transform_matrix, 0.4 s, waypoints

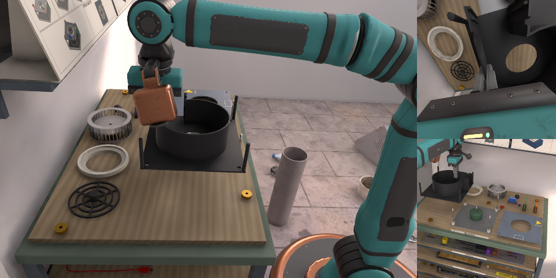R 672 -12 194, 1 0 -100, -99 -12 -1, 3. Camera 528 585 560, 3 -83 -56, -99 -8 7
matrix: 0.116 -0.993 0.008 0.672 -0.993 -0.116 0.001 -0.012 0.000 -0.008 -1.000 0.194; gripper: 0.003

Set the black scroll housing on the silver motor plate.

matrix: 0.112 -0.994 0.001 0.664 -0.994 -0.112 -0.004 -0.189 0.004 -0.001 -1.000 0.180; gripper: 0.000
